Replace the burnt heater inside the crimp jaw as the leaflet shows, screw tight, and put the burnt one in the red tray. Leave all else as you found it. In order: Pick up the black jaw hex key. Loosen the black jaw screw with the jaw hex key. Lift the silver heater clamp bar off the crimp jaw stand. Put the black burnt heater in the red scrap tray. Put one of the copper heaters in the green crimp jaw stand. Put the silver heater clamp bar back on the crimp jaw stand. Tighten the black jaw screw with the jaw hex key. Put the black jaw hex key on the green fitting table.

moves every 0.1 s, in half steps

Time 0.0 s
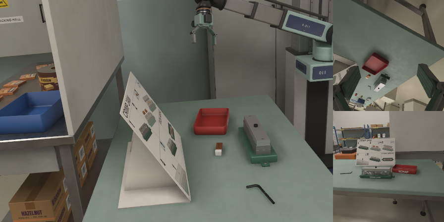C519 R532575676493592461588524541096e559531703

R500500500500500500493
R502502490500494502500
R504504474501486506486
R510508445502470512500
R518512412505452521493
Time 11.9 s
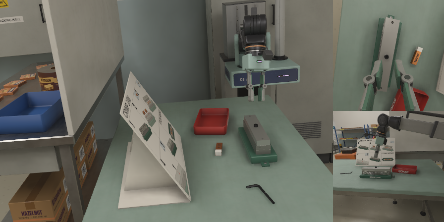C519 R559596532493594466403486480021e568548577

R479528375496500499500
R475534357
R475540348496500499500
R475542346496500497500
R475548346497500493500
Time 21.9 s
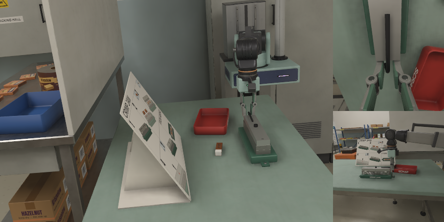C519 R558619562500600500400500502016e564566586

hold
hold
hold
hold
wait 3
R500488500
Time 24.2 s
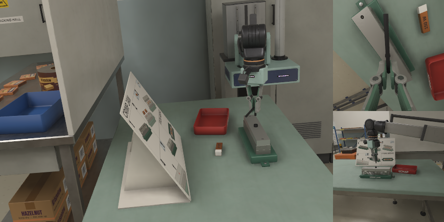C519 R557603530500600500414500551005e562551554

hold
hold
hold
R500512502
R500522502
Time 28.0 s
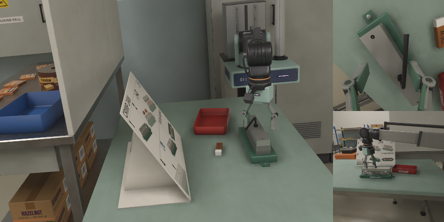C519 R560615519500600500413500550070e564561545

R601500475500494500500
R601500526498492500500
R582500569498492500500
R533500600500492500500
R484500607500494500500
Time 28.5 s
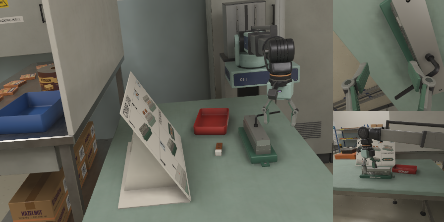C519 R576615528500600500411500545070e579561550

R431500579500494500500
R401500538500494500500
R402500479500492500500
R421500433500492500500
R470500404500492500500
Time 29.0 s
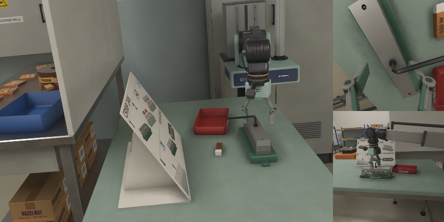C519 R559615529500600500409500541070e565562556

R519500400500494500500
R572500428500492500500
R602500469
R601500526500492500500
R580500571500492500500
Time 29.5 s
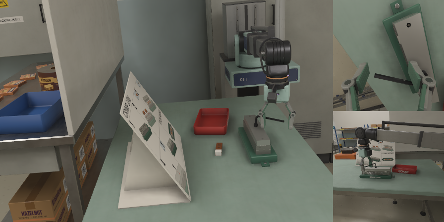C519 R573615521500600500407500536070e575561544

R529500602500492500500
R480500606500494500500
R430500576500494500500
R402500536500494500500
R402500477500492500500
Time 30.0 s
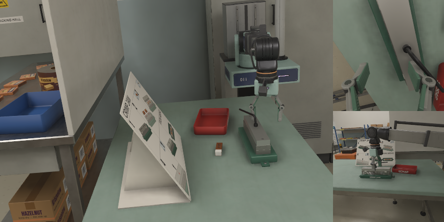C519 R566615536500600500405500532070e572562561

R421500431502492500500
R472500403502492500500
R521500400500494500500
R573500430500494500500
R601500473500494500500
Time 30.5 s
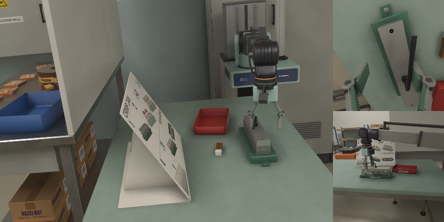C519 R565615520500600500404500527070e567561545

R601500530500492500500
R578500575500492500500
R527500601498492500500
R476500606500494500500
R428500574500494500500
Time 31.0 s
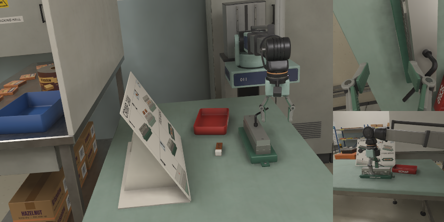C519 R574615535500600500402500522070e578562557

R400500533500494500500
R403500475500492500500
R424500430500492500500
R475500401500492500500
R526500399500492500500
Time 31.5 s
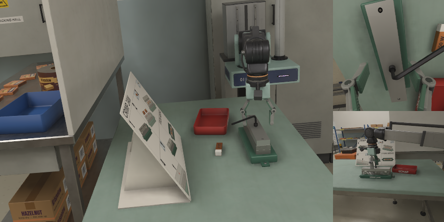C519 R560615527500600500401500517070e564561553

R575500431
R603500475500494500500
R598500533500494500500
R575500576500492500500
R525500603500492500500
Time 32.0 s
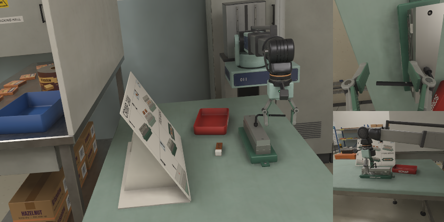C519 R577615528500600500401500512070e579561550

R474500605500492500500
R426500574500494500500
R398500531500494500500
R403500471500494500500
R424500428500492500500
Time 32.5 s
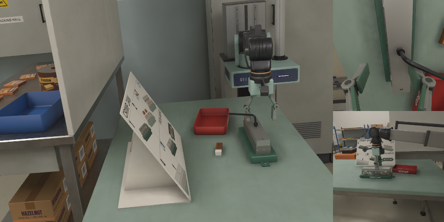C519 R562615536500600500400500507070e568562562

R468500406
R506500408502494500500
R535500430500494500500
R545500454
R542500476
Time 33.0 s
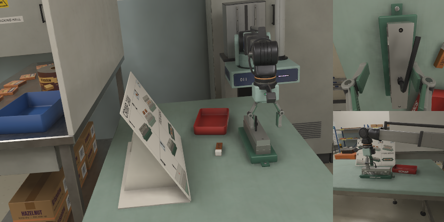C519 R564615521500600500400500503070e567561546

R532500489500498500500
R521500495
hold
hold
hold
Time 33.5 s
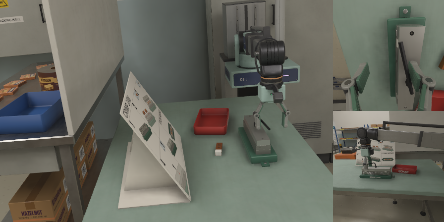C519 R568615520500600500400500502070e571561545

R493498509492500501496
R481494519482500501492
R466486539464500500500
R454482552451500501486
R453490554449500500500
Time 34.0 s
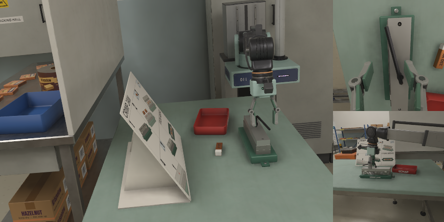C519 R562613526500598481400500502056e568561558

R459502546457500502500
R473522530471500502500
R485534516
R495534505
R500528500498500500500
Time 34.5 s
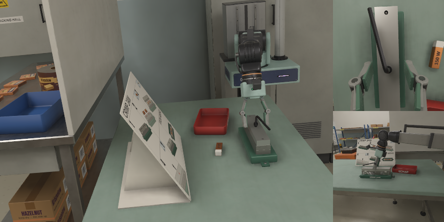C519 R558617531499594465400500502056e564567575

R500516500
R500508500500500500460
R500502500500500500460
R500500500500500500460
R500500500500500500460
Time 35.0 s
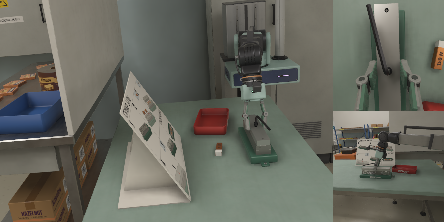C519 R558619531499594465400500502040e564568575

R500500500500500500460
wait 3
R500496500
R500492500
R500482500
R500470500
R500458500
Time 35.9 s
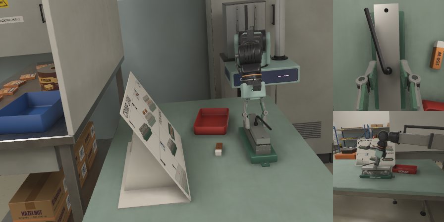C519 R558617531499594465400500502040e564567575

R504452503
R516448502
R536450501
R564460502
R589476501
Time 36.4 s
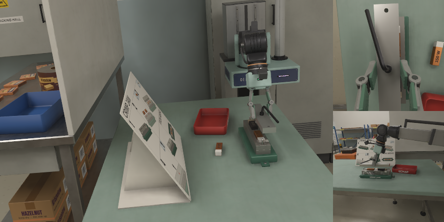C519 R564609531499594465400500502040e568560575

R599494499
R597508499
R573532499
R548556501
R524576504
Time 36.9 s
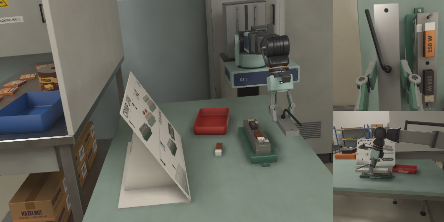C519 R580615531499594465400500502040e583563575

R510586502
R504580503
R502568502
R501548504
R502530502
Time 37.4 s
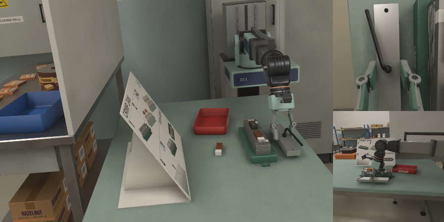C519 R581630531499594465400500502040e584578576

R502518502
R500508502
hold
R500502500500500500516
hold
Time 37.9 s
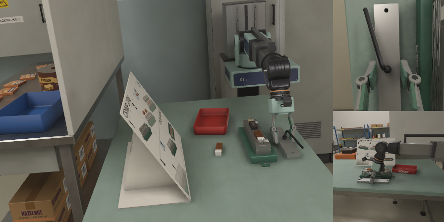C519 R581633531499594465400500502040e584580575

hold
hold
hold
hold
R500488502
R500472502
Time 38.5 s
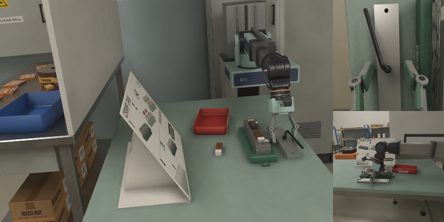C519 R581632531499594465400500502056e584580575

R500442500
R498418500500500500493
R491402505
R478400513500500500486
R458418526
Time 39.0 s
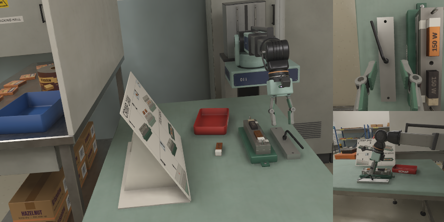C519 R579615532499594465400500502042e583567576

R438442537500500500496
R418468548
R409488555502500500500
R413506551
R429518542
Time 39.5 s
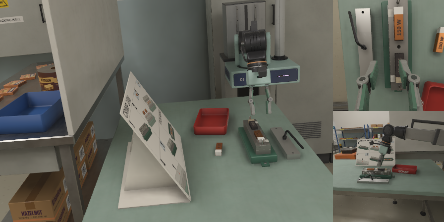C519 R563610541499594466400500502038e570561584

R453532527
R473540516
R487542506
R495538503
R498526502
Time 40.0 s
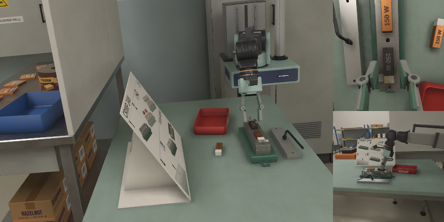C519 R558618544499594466400500502038e564567588

R500518500
R500510500
hold
hold
R500500500500500500462
hold
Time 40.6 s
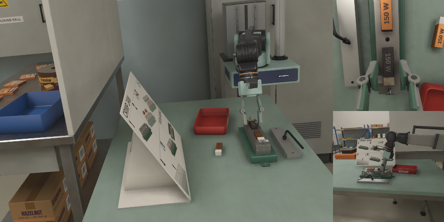C519 R558619544499594466400500502038e564569588

hold
hold
hold
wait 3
R500494500
R500488500
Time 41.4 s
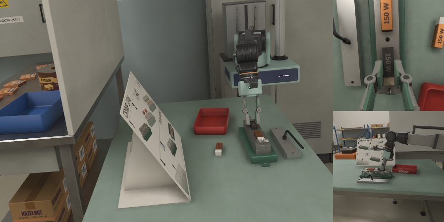C519 R558619544499594466400500502019e564569588

R500476500
R500466502
R493458509
R485452522502502502500
R467456546501504504500
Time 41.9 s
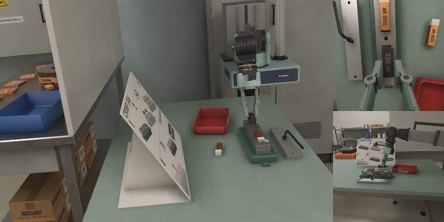C519 R557612546499594466400499502019e564563589

R451464571503506509500
R433476597503506509500
R422486614503506509500
R412496624501506504500
R412506626500506500500
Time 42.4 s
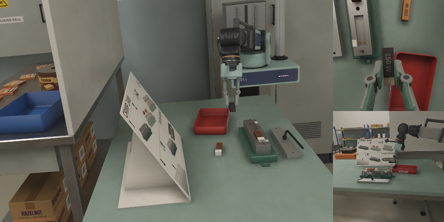C519 R542608566493594468400495506019e556559606

R417520619499506494500
R427532606497504491500
R445546583497504491500
R461552559
R479550533
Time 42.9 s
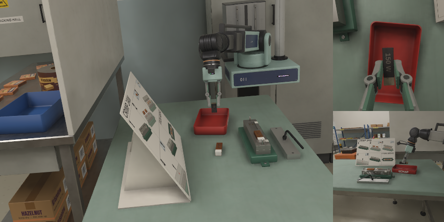C519 R530616585497594466400500509019e543565625

R490540515
R497526506
hold
hold
hold
R500508500
